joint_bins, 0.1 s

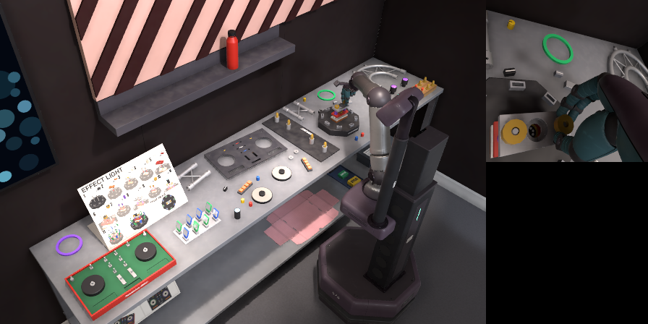R joints 22 23 -17 86 8 36 -2, 543 -318 141, -1 1 -100, 79 -62 -2, 17, tips 14 31 124, 24 63 125, 7 64 125, -10 42 57, -22 41 51. Torso joints 443. Base. Camera -707 1462 1588, 57 -48 -67, -65 -76 -1

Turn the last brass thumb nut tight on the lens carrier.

108 139 107 120 115 146 177 7 128 128 128 128 128 128 128 128 128 128 128 128 128 128 128 128 128 128 128
